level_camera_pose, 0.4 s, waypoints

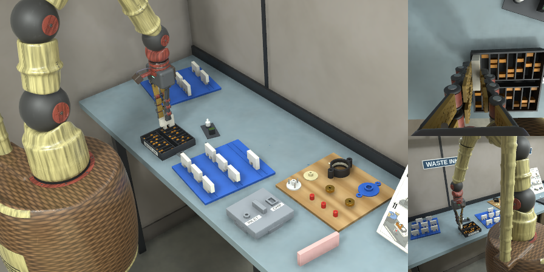R -229 1098 1721, -2 100 2, 57 3 -82, 11. Base. Camera 1171, -5 57 82, 100 9 0
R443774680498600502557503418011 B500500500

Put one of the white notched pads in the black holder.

R442778680498600502557503418007
